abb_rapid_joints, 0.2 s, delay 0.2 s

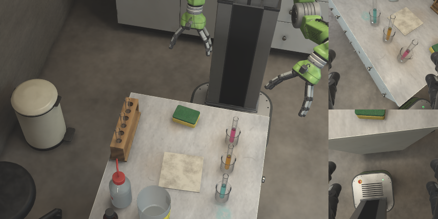R joints -2 -57 58 127 128 138 -135, 328 -189 192, 34 1 -94, -8 -100 -4, 126, tips 18 -74 147, 18 74 147, -18 74 147, -18 -74 147. L joints 16 -22 74 74 74 -116 92, 566 185 269, 55 -44 -71, -57 -82 6, 126, tips 18 74 147, 18 -74 147, -18 -74 147, -18 74 147. Torso joints 845. Camera 1717 15 1673, -58 -13 -80, -22 98 0
T_ROB_R: MoveAbsJ [-2.0,-56.7,57.6,126.7,127.8,137.6,-135.5], vmax, fine, tool0;
T_ROB_R: g_MoveTo 126.1;
T_ROB_R: Set_thumb [18.4,-73.8,146.7];
T_ROB_R: Set_index [18.4,73.6,146.7];
T_ROB_R: Set_middle [-18.4,73.6,146.7];
T_ROB_R: Set_ring [-18.4,-73.6,146.7];
T_ROB_L: MoveAbsJ [15.8,-22.3,73.6,74.3,73.7,-115.7,92.3], vmax, fine, tool0;
T_ROB_L: g_MoveTo 126.1;
T_ROB_L: Set_thumb [18.4,74.0,146.6];
T_ROB_L: Set_index [18.4,-74.1,146.5];
T_ROB_L: Set_middle [-18.4,-74.1,146.5];
T_ROB_L: Set_ring [-18.4,74.1,146.5];
Set_torso [845.0];

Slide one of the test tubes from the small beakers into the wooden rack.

T_ROB_R: MoveAbsJ [-3.7,-54.6,59.2,124.0,126.6,138.5,-134.7], vmax, fine, tool0;
T_ROB_R: g_MoveTo 113.7;
T_ROB_R: Set_thumb [18.4,-61.8,146.7];
T_ROB_R: Set_index [18.4,62.6,146.7];
T_ROB_R: Set_middle [-18.4,62.6,146.7];
T_ROB_R: Set_ring [-18.4,-62.6,146.7];
T_ROB_L: MoveAbsJ [15.5,-23.6,75.0,75.2,70.1,-116.2,96.3], vmax, fine, tool0;
